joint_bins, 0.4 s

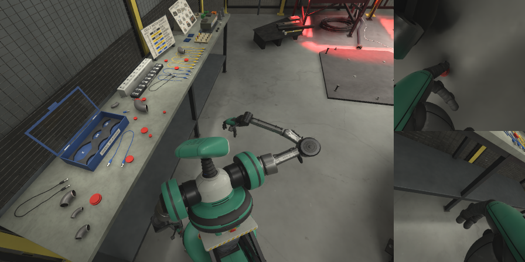R joints 71 111 -17 140 105 -60 27, 465 -261 821, 0 0 -100, 96 29 0, 77, tips 15 1 125, 23 93 125, 6 92 125, -10 40 66, -22 39 59. L joints 32 29 -82 48 -10 -32 -39, 262 346 100, 52 63 -58, 39 43 81, 69, tips 15 -20 125, 26 -140 102, 4 -67 125, -17 -139 102, -21 -39 60. Torso joints 16. Base. Camera -233 141 1797, 62 -16 -76, -35 -93 -9

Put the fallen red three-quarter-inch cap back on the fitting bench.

128 128 128 128 128 128 128 204 128 128 128 128 128 128 128 128 128 128 128 128 128 128 128 128 126 129 126 122 124 132 184 128 128 128 128 129 129 128 128 128 128 126 126 128 128 128 128 128 128 128
